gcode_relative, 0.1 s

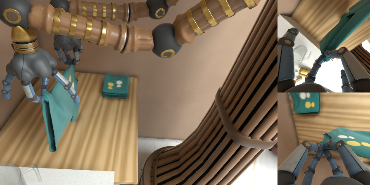R 791 -100 318, 2 -18 -98, 61 78 -13, 4, tips 0 -13 176, 13 -2 175, -2 11 175, -14 2 176. L 745 258 385, 0 0 -100, 13 -99 0, 3, tips 0 15 175, 116 0 177, 0 -7 172, -116 0 177. Camera 415 692 827, 1 -77 -63, -99 -10 12

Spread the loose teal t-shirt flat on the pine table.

T1 G91 G1 X-9.7 Y-1.2 Z-8.6 A0.0 B0.0 C0.0 S0.0
T2 G91 G1 X-9.6 Y-1.0 Z-8.6 A0.0 B0.0 C0.0 S0.0
